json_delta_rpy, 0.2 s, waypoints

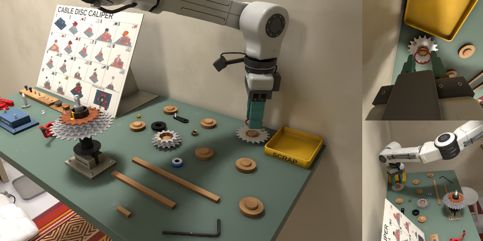R 917 10 54, 0 0 -100, -77 -64 0, 40. Base. Camera 363 -317 395, 60 63 -48, 71 -70 -2

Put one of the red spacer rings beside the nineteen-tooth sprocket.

{"arm": {"position": {"x": -0.4, "y": 0.2, "z": -15.1}, "rotation": {"roll": 0.0, "pitch": -0.1, "yaw": 0.1}, "grip": 0.00}, "base": {"forward": 0.1, "left": 0.0, "turn_left": 0.0}}
